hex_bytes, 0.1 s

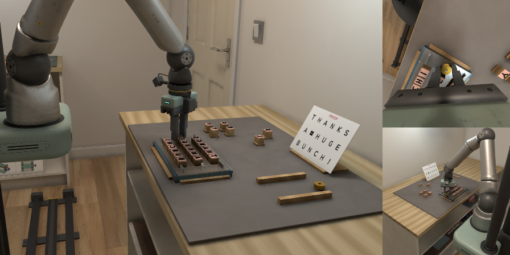R -24 364 1046, 0 100 0, 59 0 81, 26. Base. Camera 411, 1 31 95, 100 -3 0

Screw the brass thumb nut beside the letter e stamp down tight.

800800800803804A66FFF800800800
